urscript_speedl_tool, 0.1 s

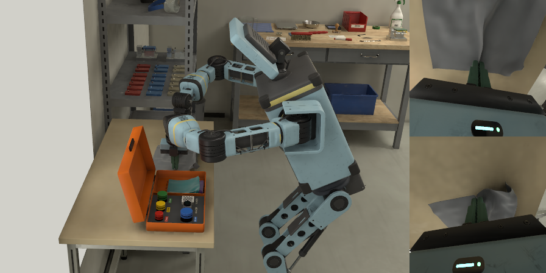R -79 1038 2175, 1 99 -14, 100 -2 -7, 2. L -98 1038 1975, 2 99 13, 100 -1 -7, 2. Base. Camera 1052, 1 41 91, 100 -3 0

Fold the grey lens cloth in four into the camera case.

speedl(in_tool([-0.001, 0.000, -0.010, 0.00, 0.00, 0.00]), a=5) # right
rq_move(255) # right
speedl(in_tool([0.003, 0.000, -0.020, 0.00, 0.00, 0.00]), a=5) # left
rq_move(255) # left
set_base([0.000, 0.000, 0.00])
